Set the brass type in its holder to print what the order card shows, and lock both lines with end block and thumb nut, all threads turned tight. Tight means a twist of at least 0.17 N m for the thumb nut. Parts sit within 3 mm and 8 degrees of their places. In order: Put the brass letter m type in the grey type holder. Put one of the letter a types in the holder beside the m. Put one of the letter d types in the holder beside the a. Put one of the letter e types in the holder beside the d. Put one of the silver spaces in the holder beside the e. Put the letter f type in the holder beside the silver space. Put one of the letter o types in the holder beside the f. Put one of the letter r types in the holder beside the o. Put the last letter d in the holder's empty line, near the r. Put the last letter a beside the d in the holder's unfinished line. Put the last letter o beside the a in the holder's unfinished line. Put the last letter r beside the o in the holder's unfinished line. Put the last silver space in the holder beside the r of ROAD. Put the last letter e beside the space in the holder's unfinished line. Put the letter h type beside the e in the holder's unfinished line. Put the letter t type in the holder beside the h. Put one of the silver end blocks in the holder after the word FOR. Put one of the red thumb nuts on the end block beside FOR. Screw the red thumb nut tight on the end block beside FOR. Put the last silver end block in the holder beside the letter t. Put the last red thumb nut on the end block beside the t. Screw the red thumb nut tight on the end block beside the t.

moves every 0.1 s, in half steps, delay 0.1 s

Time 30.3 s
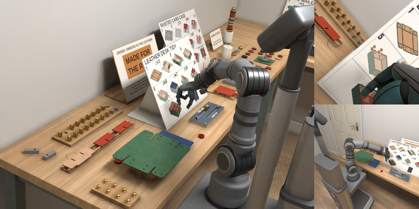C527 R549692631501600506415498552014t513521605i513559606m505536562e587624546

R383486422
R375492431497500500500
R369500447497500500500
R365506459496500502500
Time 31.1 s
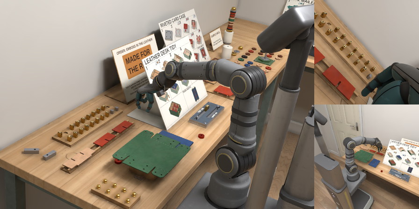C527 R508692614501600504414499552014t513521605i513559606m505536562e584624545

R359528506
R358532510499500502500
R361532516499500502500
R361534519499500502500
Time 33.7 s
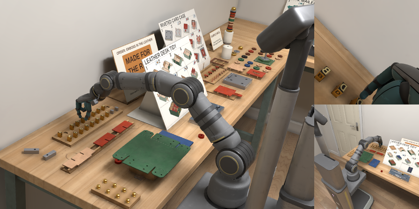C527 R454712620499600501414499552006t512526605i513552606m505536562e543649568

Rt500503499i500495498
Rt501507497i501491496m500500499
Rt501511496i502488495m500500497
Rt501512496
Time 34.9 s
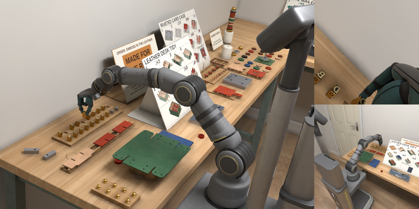C527 R456704619499600501414499551003t512527604i513549606m505537555e546645567

R636458482
R645462481501500498500
R646464482t502511497m500501499
R646466485501500496500
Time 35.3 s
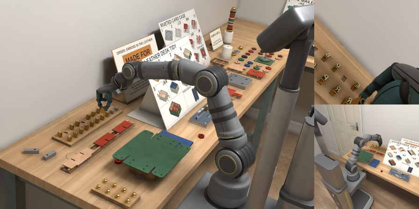C527 R476696617499600502414498551003t512527604i513549606m505537554e562632560

R647468488501500496500
R647470493
R649474500
R648478510503500497500
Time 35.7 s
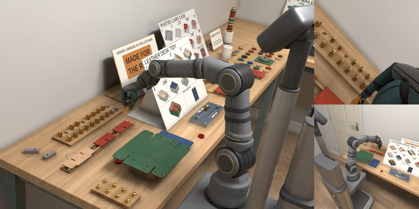C527 R499691614500600503414498551003t513527604i513549606m505538553e578625550

R648482520
R645488533
R640496548500498497500
R634504564500498497500
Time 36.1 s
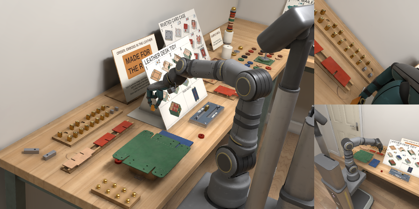C527 R523688617500600505414498551003t513527604i513549606m505538553e588624540

R628510577503500497500
R619518588
R612524597
R604528603
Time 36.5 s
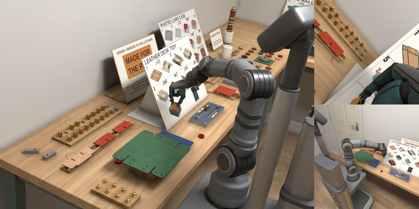C527 R544689628501600505414498551003t513527604i513549606m505538553e589624542

R600532608501500496500
R596534613499500492500
R589536615494500485500
R583536615491502479500
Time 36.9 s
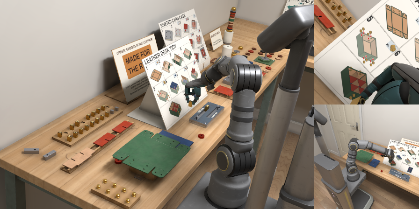C527 R560694645503600505414500551003t513527604i513549606m505538553e583626557

R577536610489502475500
R568534597490502478500
R555532581491502482500
R539532556
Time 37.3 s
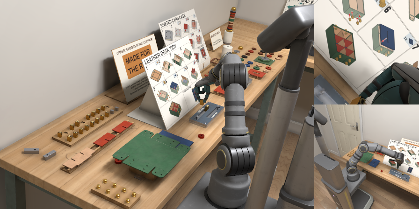C527 R574700662515599499415513551003t513527604i513549606m505538553e579635576

R524530536498500493500
R511522517
hold
hold
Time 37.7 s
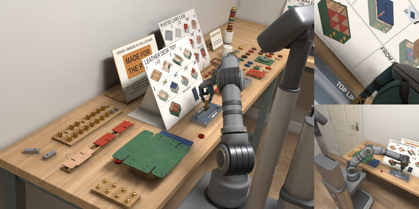C527 R579704670520598497416519550003t513527604i513549606m505538553e580642585

hold
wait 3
R498500499
R497500497
hold
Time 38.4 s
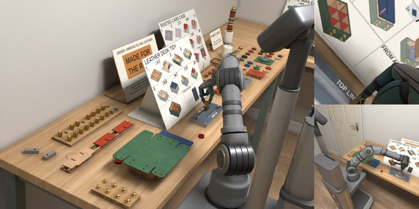C527 R579705670520598497416519550003t513527604i513549606m505538553e580642585

hold
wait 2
R499510502
R499520502
R499526502
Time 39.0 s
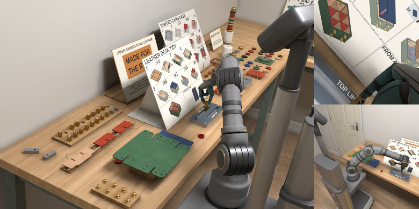C527 R579705670520598497416519550003t513527604i513549606m505538553e580642585

R497526500
R496520502
R495514503
R493508505
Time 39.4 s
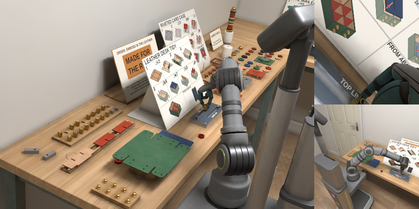C527 R579709670520598497416519550003t513527604i513549606m505538553e580642586

R493504505502500501500
R497504503506502508500
R503504500511502517500
R507506498513500524500
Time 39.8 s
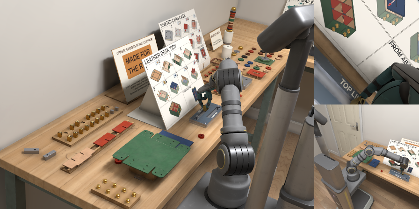C527 R578711671519598498416517551004t513527605i514548606m505538553e580643586

R510506498515500526500
R510506501512500520500
R507504501508500515500
hold
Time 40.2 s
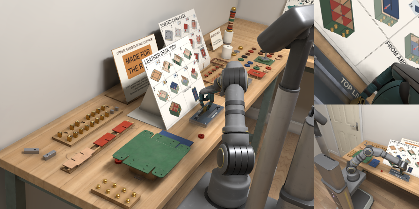C527 R579712671506600505414503552004t513527605i514548606m505538553e584641585

R502502501
hold
hold
hold
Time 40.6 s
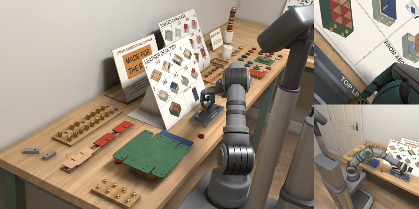C527 R580712671503600507414499552004t513527605i514548606m505538553e585641585

R500498500t500509497i501492497
Rt500503499i500497499
Rt500499500i500501500
R497498500t500499500i500501500
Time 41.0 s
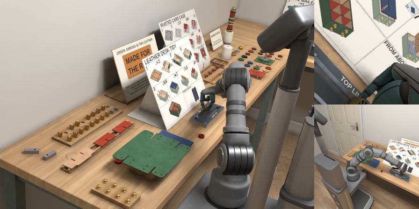C527 R580712671503600507414499552005t513526605i513549606m505538553e585641585

Rt500498500i500502500
Rt500498500i500502500
Rt500495500i499507500m500500501
R500498500t500494500i499507500m500501503
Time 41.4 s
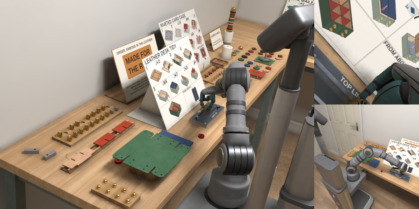C527 R580712671503600507414499552008t512524605i513552606m505538553e585641585

R500490500t500496500m500500504
R498480499t500499500m500499504
R494464492t500501500m500499503
R484452481m500498504
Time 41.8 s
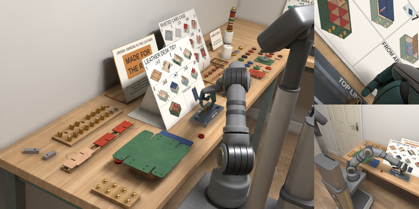C527 R580710671503600507414499552016t512520605i512558606m505537557e585641584

R464450459
R445454435499500502500m500499503
R427460412m500500502
R418462399m500501501
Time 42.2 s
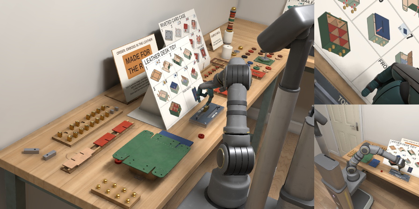C527 R574703664502600507414499552014t512521605i512558606m505535561e583635578

R414462391497498500500m500501501
R413462390
R413464390496498502500
R410464390
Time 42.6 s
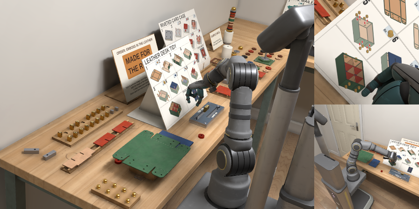C527 R560697647502600506414499551014t512521605i512558606m505536562e583627561

R407466393
R402466396
R394472405499498502500
R386476414
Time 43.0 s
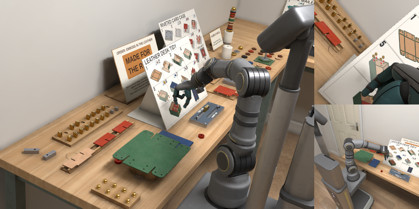C527 R545691629501600506414498551014t512521605i512558606m505536562e587624545

R376486429496498502500
R368494446496500502500
R360504468
R357514486
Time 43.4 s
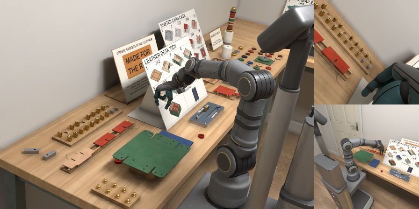C527 R526689618501600504414499551014t512521605i512558606m505536562e588624540

R356522504497500503500
R357528518
R359532530497500503500
R361536537
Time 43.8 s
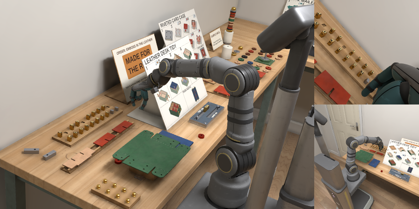C527 R503692618500600503414499551014t512521605i512558606m505536562e579625549

R365538545499500502500
R368540551499502502500
R373540555
R381542557499502502500
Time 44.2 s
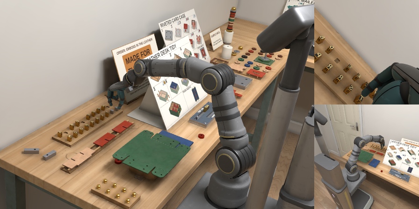C527 R481698625500600501414500551014t512521605i512558606m505536562e564632562

R398540553500500503500
R417540545
R444540532500500503500
R468536520
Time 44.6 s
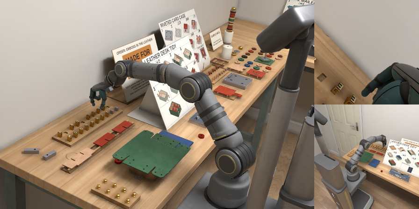C527 R464704633500600500414500552014t512521605i512558606m505536562e550645572

R488526511
hold
R500506503
hold
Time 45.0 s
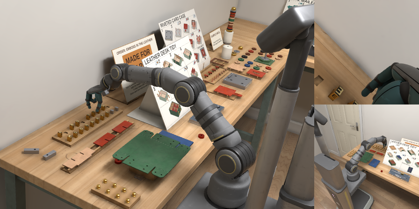C527 R462708634499600500414499552014t512521605i512558606m505536562e546651575

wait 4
R502498501
hold
hold
R502516501t500506500i500492500
R502530501
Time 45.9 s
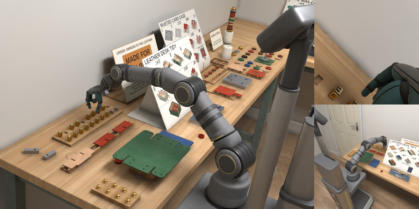C527 R462708635499600501414499552014t512521605i512558606m505536562e546651575

R502532501i501491499
Rt500505500i501491499
R500508500t500505500i501494500
Rt501504499i501496499
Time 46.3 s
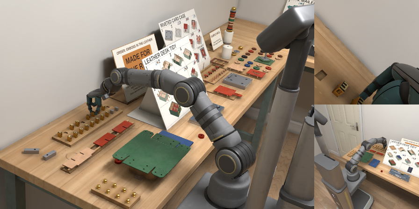C527 R462712635499600501414499552004t512526605i513549606m505536562e546651575

Rt501507497i501492496m500500498
Rt501511496i502488495m500500497
hold
R502498501m500500497
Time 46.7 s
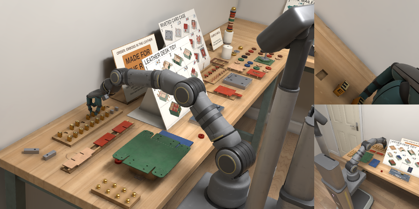C527 R462713635499600501414499552003t513527604i513549605m505536560e546652575

R502488501
R502474501m500500497
R503452500
R511434496
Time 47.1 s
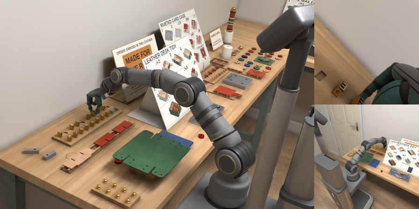C527 R462711635499600500414499552003t512527604i513548606m506537557e546651575

R539428485i502490496m500500497
R570432473501500498500
R599438461
R615444453501500498500
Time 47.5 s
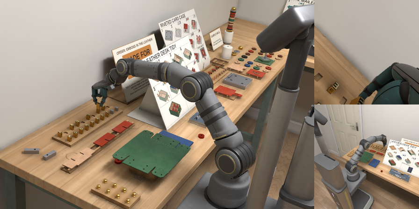C527 R468700632499600501414499552003t512527604i514548605m506537554e551645572

R624448453501500498500t502511497m500501499
R627450455503498497500
R629452459
R630454464
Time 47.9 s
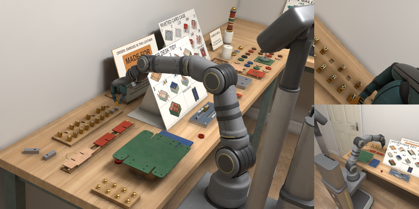C527 R488692625499600503414498551004t513527604i514549605m506538553e566631562

R632458468501500496500
R636464476501500496500
R638470488503498497500
R639478503503498497500
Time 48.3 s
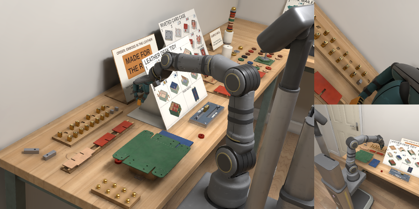C527 R509685620500600504414498551004t513527604i514549605m506538553e580625549

R637488521
R634500537
R627512558500500497500
R619520570
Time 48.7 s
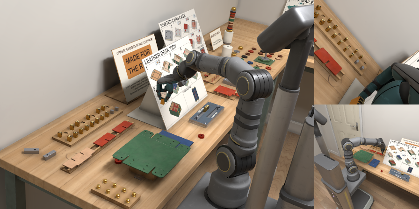C527 R531683623501600506414498550004t513527604i514549605m506538553e588624541

R611530583503500497500
R604536591
R597540595
R595542599500502497500
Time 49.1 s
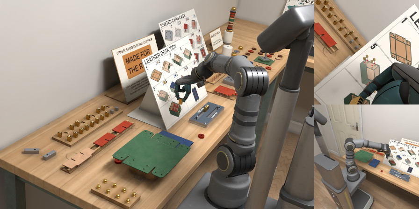C527 R549688636502600506414499550004t513527604i514549605m506538553e587624546

R591544600496502492500
R589546602493502484500
R585546601490502478500
R579544596488502477500
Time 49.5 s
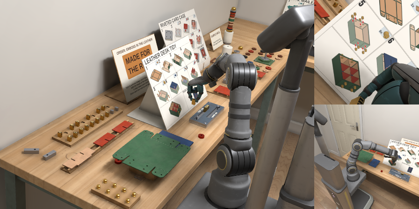C527 R564695652507600503414504551004t513527604i514549605m506538553e582627562

R571540583490502478500
R560536569493500484500
R541534548496500489500
R525530529t503511497
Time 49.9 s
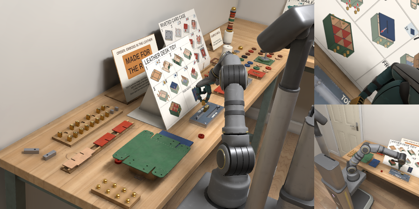C527 R576701665518598497415517551004t513527604i514549605m506538553e580636578

R510522513
hold
hold
hold
